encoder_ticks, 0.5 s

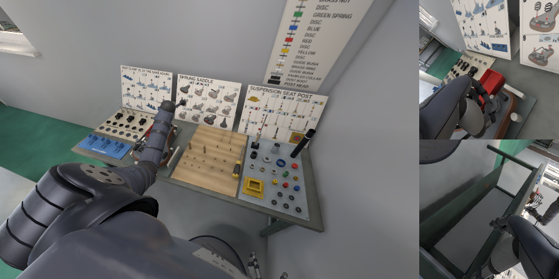R joints -50 12 -5 99 125 -31 135, 229 -164 702, 95 -2 -30, -5 98 -22, 96, tips 15 -12 123, 21 106 124, 4 106 125, -13 107 122, -28 104 102. L joints 22 26 18 79 -14 -86 52, 514 592 861, 0 1 -100, -22 -98 -1, 0, tips 17 -39 105, 19 -55 106, 7 -44 68, -10 -40 63, -21 -40 56. Torso joints 741. Head 32 49. Camera 117 41 1450, 56 35 -75, 52 -85 0
1481,2182,1991,3177,3473,1691,3578,96,15,-12,123,21,106,124,4,106,125,-13,107,122,-28,104,102,2303,2340,2253,2946,1889,1074,2635,0,17,-39,105,19,-55,106,7,-44,68,-10,-40,63,-21,-40,56,741,2407,2602

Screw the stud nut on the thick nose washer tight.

1481,2182,1991,3177,3473,1691,3578,96,15,-12,123,21,106,124,4,106,125,-13,107,122,-28,104,102,2303,2340,2253,2947,1889,1073,2634,5,17,-33,107,17,-61,108,7,-43,73,-10,-40,66,-22,-40,59,741,2407,2602
